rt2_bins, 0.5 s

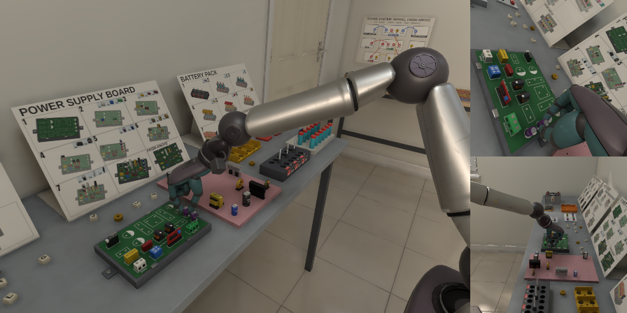R 636 165 826, 3 1 -100, 78 62 3, 2, tips 16 34 124, 16 57 125, 6 45 63, -10 42 56, -22 42 51. Base. Camera 182 515 1251, 58 -68 -45, -76 -65 2

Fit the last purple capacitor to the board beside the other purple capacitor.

0 128 129 127 128 128 128 255 127 123 130 128 132 130 128 128 128 128 128 128 128 128 128 128 128 128
